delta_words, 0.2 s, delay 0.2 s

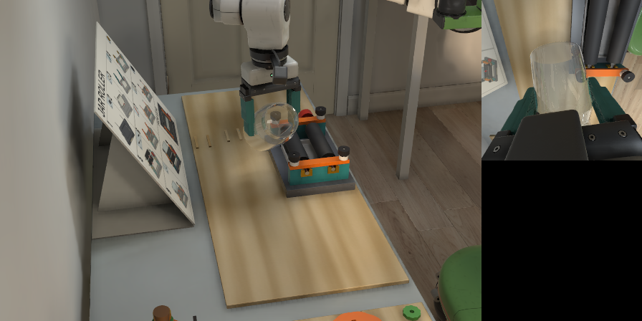R 41 635 1131, 2 100 -6, 94 0 35, 80. Base. Camera 796, -1 54 84, 100 3 0

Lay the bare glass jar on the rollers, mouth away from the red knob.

R right 47 up 1 away 43 tipaway 21 cw 6 tipleft 6 close 9 B500500500
